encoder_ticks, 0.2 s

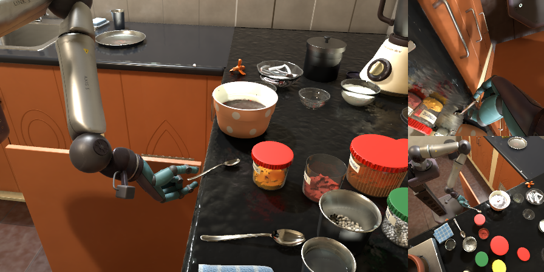R joints 21 88 -40 123 -4 -70 -127, 248 -414 0, 54 -84 -4, -2 4 -100, 14, tips 15 26 124, 15 67 126, 7 43 74, -10 40 66, -21 39 59. Torso joints 788. Camera -329 -511 494, 83 10 -54, 13 -99 1
2285,3053,1595,3443,2002,1251,599,14,15,26,124,15,67,126,7,43,74,-10,40,66,-21,39,59,788

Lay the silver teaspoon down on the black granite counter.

2278,3019,1579,3501,1926,1255,614,14,15,26,124,14,67,125,7,43,74,-10,40,65,-21,39,59,788
